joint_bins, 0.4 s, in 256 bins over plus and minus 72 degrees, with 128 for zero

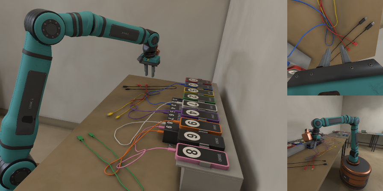R joints -39 11 90 6 65 -25, 635 499 124, 13 23 -96, -89 46 -1, 30. Camera 494 -807 513, 8 92 -37, 99 -5 10

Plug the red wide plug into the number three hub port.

120 136 119 136 135 89 69
